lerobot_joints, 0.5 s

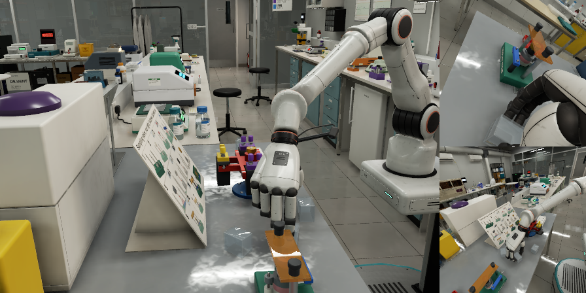R joints -27 27 94 30 41 -77, 601 387 897, -1 0 -100, 42 91 0, 34, tips 20 38 176, 34 93 179, 9 94 177, -14 57 87, -30 57 78. Torso joints 449. Base. Camera 839 1198 1374, -10 -94 -31, -99 11 -2
{"j1.pos": -26.8, "j2.pos": 26.8, "j3.pos": 94.3, "j4.pos": 29.8, "j5.pos": 41.3, "j6.pos": -77.4, "grip.pos": 25, "thumb_x.pos": 20.4, "thumb_y.pos": 37.6, "thumb_z.pos": 176.3, "index_x.pos": 33.6, "index_y.pos": 92.8, "index_z.pos": 178.5, "middle_x.pos": 9.1, "middle_y.pos": 93.7, "middle_z.pos": 177.4, "ring_x.pos": -13.7, "ring_y.pos": 57.4, "ring_z.pos": 86.9, "little_x.pos": -29.7, "little_y.pos": 57.1, "little_z.pos": 78.2, "t1.pos": 448.9, "forward.pos": 0.0, "left.pos": 0.0, "turn_left.pos": 0.0}

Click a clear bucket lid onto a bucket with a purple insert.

{"j1.pos": -24.7, "j2.pos": 21.8, "j3.pos": 90.3, "j4.pos": 21.7, "j5.pos": 52.1, "j6.pos": -76.2, "grip.pos": 14, "thumb_x.pos": 25.1, "thumb_y.pos": 79.3, "thumb_z.pos": 161.5, "index_x.pos": 30.5, "index_y.pos": 70.3, "index_z.pos": 171.4, "middle_x.pos": 8.1, "middle_y.pos": 75.9, "middle_z.pos": 169.8, "ring_x.pos": -14.6, "ring_y.pos": 59.0, "ring_z.pos": 81.1, "little_x.pos": -29.8, "little_y.pos": 58.7, "little_z.pos": 73.7, "t1.pos": 448.9, "forward.pos": 0.0, "left.pos": 0.0, "turn_left.pos": 0.0}
